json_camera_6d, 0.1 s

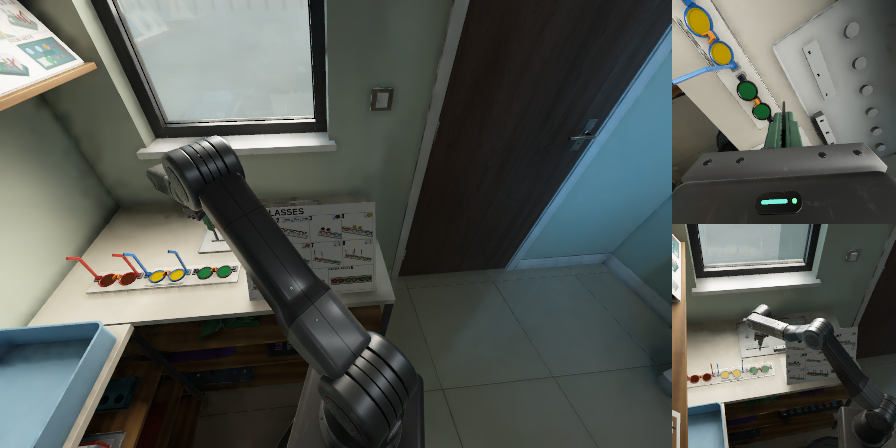R -419 6 908, 0 74 67, 32 -64 70, 4. Base. Head 12 42. Camera 781, 0 -74 -67
{"arm": {"position": [-0.419, 0.006, 0.908], "rotation": [-0.948, -0.218, 0.234, 0.319, -0.636, 0.702], "gripper": 0.004}, "base": [0.000, 0.000, 0.000], "head": [0.214, 0.738]}

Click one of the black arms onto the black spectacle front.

{"arm": {"position": [-0.442, 0.021, 0.894], "rotation": [-0.748, -0.448, 0.489, 0.663, -0.501, 0.556], "gripper": 0.000}, "base": [0.000, 0.000, -0.001], "head": [0.213, 0.739]}
